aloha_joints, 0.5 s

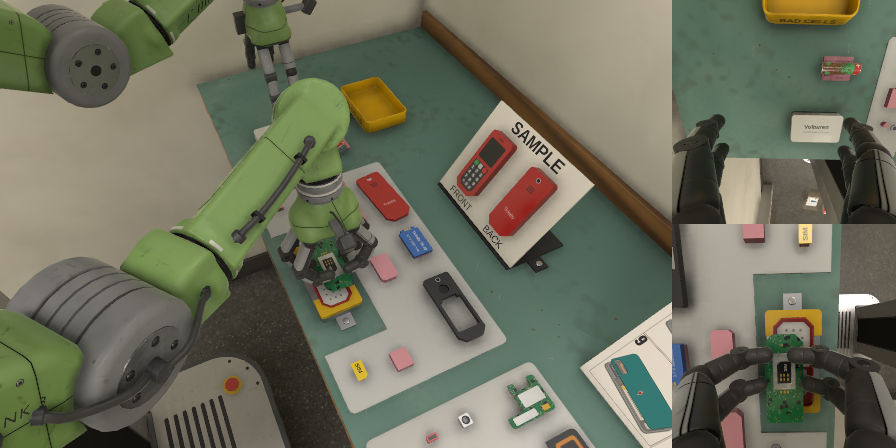R joints -40 -23 63 52 129 122 -4, 372 -7 26, 1 -20 -98, -100 -1 -1, 13, tips 18 -18 128, 18 11 126, -18 26 131, -18 -26 131. L joints 26 -22 64 66 52 -137 115, 418 364 106, 0 0 -100, 0 -100 0, 126, tips 18 74 147, 18 -74 147, -18 -74 147, -18 74 147. Torso joints 775. Base. Camera 234 -349 605, 24 57 -79, 91 -41 -1
[0.460, -0.391, 1.112, 1.150, 0.903, -2.388, 2.013, 1.00, 0.018, 0.074, 0.147, 0.018, -0.074, 0.147, -0.018, -0.074, 0.147, -0.018, 0.074, 0.147, -0.692, -0.405, 1.099, 0.908, 2.247, 2.133, -0.064, 0.10, 0.018, -0.018, 0.128, 0.018, 0.011, 0.126, -0.018, 0.026, 0.131, -0.018, -0.026, 0.131, 0.775, 0.000, 0.000, 0.000]

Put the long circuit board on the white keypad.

[0.459, -0.392, 1.112, 1.152, 0.901, -2.387, 2.013, 1.00, 0.018, 0.074, 0.147, 0.018, -0.074, 0.147, -0.018, -0.074, 0.147, -0.018, 0.074, 0.147, -0.680, -0.476, 1.120, 0.953, 2.240, 2.137, -0.078, 0.10, 0.018, -0.018, 0.128, 0.018, 0.011, 0.126, -0.018, 0.014, 0.126, -0.018, -0.014, 0.126, 0.775, 0.000, 0.000, 0.000]
